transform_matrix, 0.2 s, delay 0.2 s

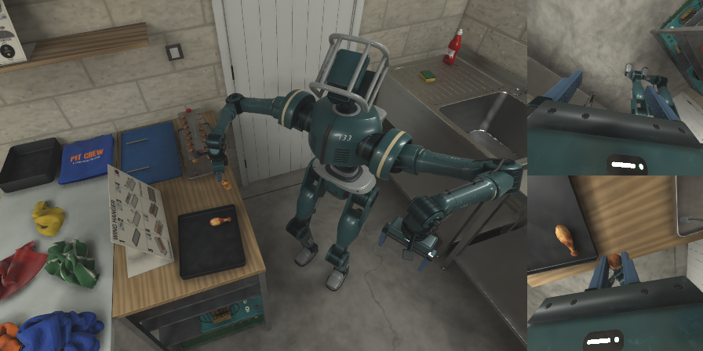R 390 -387 979, 7 -4 -100, -58 -81 0, 23. L 352 411 1171, 0 0 -100, 0 -100 0, 110. Base. Camera 910 445 1998, -47 -49 -73, -68 74 -6
right matrix: 0.812 -0.580 0.068 0.390 -0.579 -0.814 -0.044 -0.387 0.081 -0.003 -0.997 0.979; gripper: 0.023
left matrix: 1.000 0.001 0.000 0.352 0.001 -1.000 -0.001 0.411 0.000 0.001 -1.000 1.171; gripper: 0.110
base: 0.000 0.000 0.000

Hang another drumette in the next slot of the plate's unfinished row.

right matrix: 0.837 -0.535 0.118 0.299 -0.529 -0.845 -0.078 -0.449 0.142 0.003 -0.990 0.980; gripper: 0.021
left matrix: 1.000 0.001 0.000 0.352 0.001 -1.000 0.000 0.411 0.000 0.000 -1.000 1.171
